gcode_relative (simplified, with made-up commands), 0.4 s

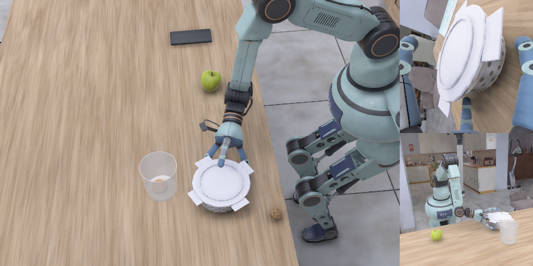R 448 284 820, 27 91 -32, -10 -30 -95, 142, tips 0 -82 147, 71 41 147, -71 41 147. Camera 538 1135 2040, -2 -64 -77, -100 8 -4

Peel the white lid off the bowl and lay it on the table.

G91 G1 X-1.8 Y-5.2 Z0.0
